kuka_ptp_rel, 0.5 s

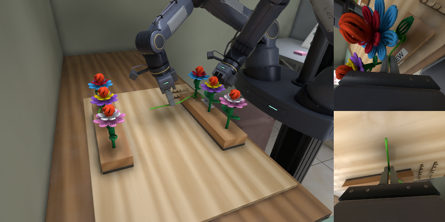R joints -2 62 20 67 -29 80 -141, 521 -78 70, -32 4 -94, -14 -99 0, 5. L joints -39 58 20 117 -93 68 -109, 390 -44 78, 65 20 -73, -59 -47 -66, 5. Torso joints 510. Base. Camera 780 518 432, -32 -79 -53, -93 36 2

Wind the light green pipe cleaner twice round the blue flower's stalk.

R: PTP_REL {A1 -0.11, A2 0.02, A3 0.05, A4 0.04, A5 -0.10, A6 -0.09, A7 -0.13}
R: GRIP(0.2)
L: GRIP(0.0)
